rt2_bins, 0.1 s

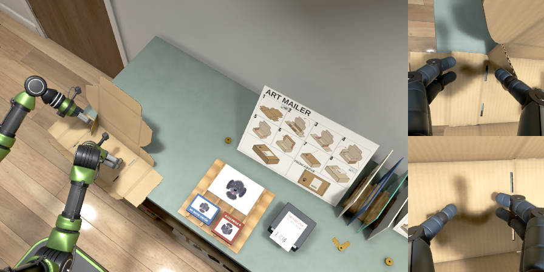R 584 -31 826, 38 -16 -91, -6 -99 15, 55, tips 0 -37 146, 12 35 146, -12 35 146. L 647 155 856, 28 -15 -95, -7 -99 14, 55, tips 0 36 145, 12 -36 147, -12 -36 147. Base. Camera 306 -663 2207, 36 26 -90, 58 -82 0

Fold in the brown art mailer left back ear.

0 128 128 128 128 128 128 121 128 128 128 128 128 128 128 128 128 128 126 128 128 128 128 142 128 128 128 128 128 128 128 128 128 128 128 128
